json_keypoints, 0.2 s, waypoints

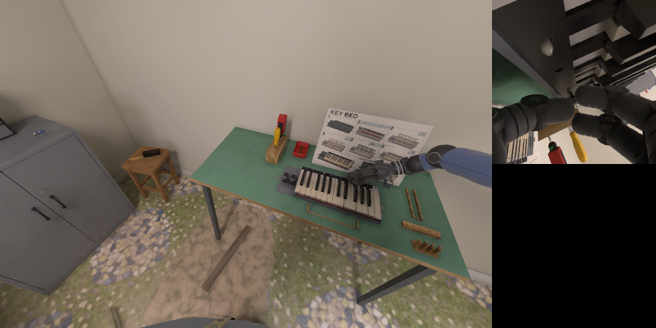R 813 -362 44, 2 87 -50, -83 29 47, 0, tips 0 -11 158, 15 10 160, -15 9 160. Base. Camera 131 1 705, 71 15 -69, 19 -98 -1
{"arm": {"points": [810.7, -466.3, 104.2, 821.1, -365.3, 39.4, 804.5, -359.5, 48.8], "thumb": [0.0, -11.3, 158.5], "index": [15.2, 10.1, 160.3], "middle": [-15.2, 8.7, 159.6]}, "base": [0.0, 0.0, 0.000]}

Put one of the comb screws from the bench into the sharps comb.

{"arm": {"points": [810.7, -466.0, 104.1, 821.4, -365.1, 39.2, 804.3, -359.2, 48.8], "thumb": [0.0, -12.3, 158.0], "index": [15.2, 11.1, 159.7], "middle": [-15.2, 9.7, 159.6]}}
